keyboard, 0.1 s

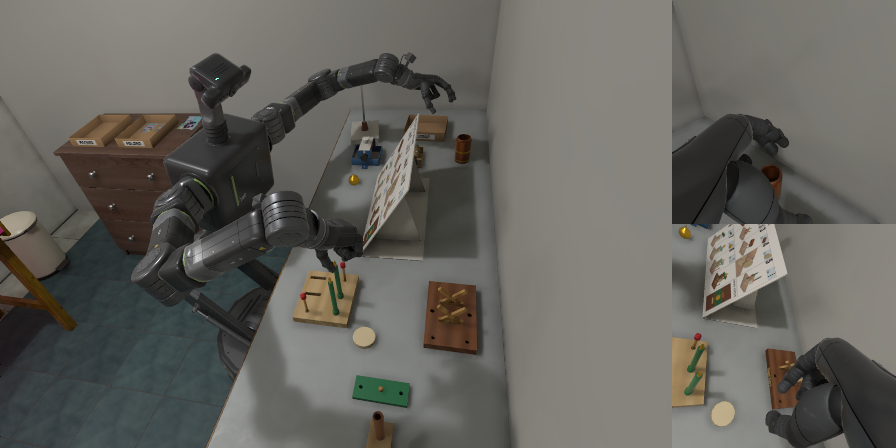R -67 612 586, 0 100 0, 71 0 71, 11, tips 15 28 125, 15 65 125, 7 43 74, -10 41 66, -22 39 59. L 281 652 1310, 46 75 -48, -78 9 -62, 76, tips 15 -1 124, 24 -92 126, 6 -93 125, -10 -40 66, -21 -39 60. Base. Camera 925, -8 66 75, 99 12 0

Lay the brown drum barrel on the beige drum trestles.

L> d7 f20 w11 k1 q2
